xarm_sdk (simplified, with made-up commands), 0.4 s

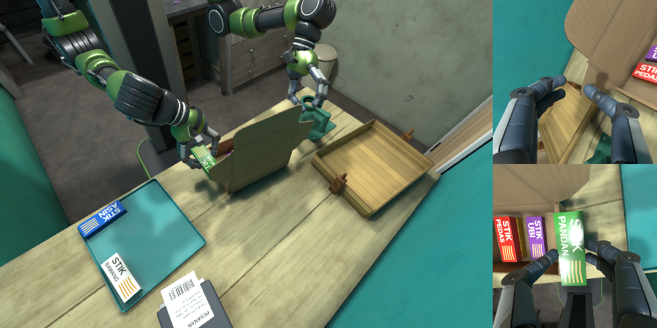R 564 -63 894, 25 9 -96, 2 -100 -8, 37, tips 0 -32 145, 12 21 146, -12 21 147. L 638 232 1008, 81 -32 -49, -59 -38 -71, 26, tips 0 22 146, 12 -21 146, -12 -21 146. Base. Camera 926 -194 1413, -45 35 -82, 56 82 5
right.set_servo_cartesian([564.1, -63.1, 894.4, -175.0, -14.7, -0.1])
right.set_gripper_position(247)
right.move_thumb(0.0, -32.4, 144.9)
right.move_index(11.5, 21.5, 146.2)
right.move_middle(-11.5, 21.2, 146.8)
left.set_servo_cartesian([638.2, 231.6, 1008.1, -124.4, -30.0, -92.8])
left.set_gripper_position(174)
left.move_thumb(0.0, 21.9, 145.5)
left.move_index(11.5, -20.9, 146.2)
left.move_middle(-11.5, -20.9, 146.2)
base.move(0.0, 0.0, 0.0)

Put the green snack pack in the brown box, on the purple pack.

right.set_servo_cartesian([572.0, 36.6, 896.6, -175.2, -14.8, -3.9])
right.set_gripper_position(146)
right.move_thumb(0.0, -24.1, 143.4)
right.move_index(11.5, 15.1, 144.4)
right.move_middle(-11.5, 12.5, 144.5)
left.set_servo_cartesian([638.2, 232.0, 1008.0, -124.4, -30.1, -92.9])
left.set_gripper_position(176)
left.move_thumb(0.0, 22.2, 145.6)
left.move_index(11.5, -21.3, 146.3)
left.move_middle(-11.5, -21.3, 146.3)
